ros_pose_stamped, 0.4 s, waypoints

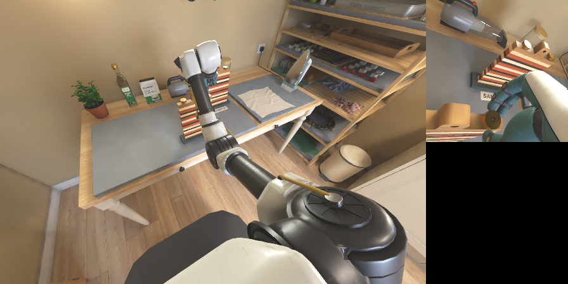R 623 -303 292, 0 0 -100, 90 -44 0, 25, tips 15 26 124, 24 67 126, 7 66 125, -10 41 58, -22 40 52. Base. Head -29 49. Camera 81 -41 666, 55 -31 -78, -48 -88 2
pose: {position: {x: 0.6230, y: -0.3028, z: 0.2924}, orientation: {x: 0.849, y: 0.528, z: -0.002, w: 0.001}}
gripper: {position: 0.0254}
thumb: {thumb_x: 0.0145, thumb_y: 0.0260, thumb_z: 0.1240}
index: {index_x: 0.0242, index_y: 0.0668, index_z: 0.1261}
middle: {middle_x: 0.0067, middle_y: 0.0660, middle_z: 0.1255}
ring: {ring_x: -0.0097, ring_y: 0.0406, ring_z: 0.0577}
little: {little_x: -0.0222, little_y: 0.0403, little_z: 0.0525}
base: {forward: 0.0000, left: 0.0000, turn_left: 0.000}
head: {pan: -0.498, tilt: 0.850}

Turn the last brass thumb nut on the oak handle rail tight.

pose: {position: {x: 0.6252, y: -0.3025, z: 0.2923}, orientation: {x: 0.496, y: 0.869, z: -0.002, w: 0.002}}
gripper: {position: 0.0298}
thumb: {thumb_x: 0.0142, thumb_y: 0.0241, thumb_z: 0.1241}
index: {index_x: 0.0242, index_y: 0.0702, index_z: 0.1260}
middle: {middle_x: 0.0067, middle_y: 0.0685, middle_z: 0.1255}
ring: {ring_x: -0.0097, ring_y: 0.0400, ring_z: 0.0623}
little: {little_x: -0.0212, little_y: 0.0393, little_z: 0.0565}
base: {forward: 0.0000, left: 0.0001, turn_left: 0.000}
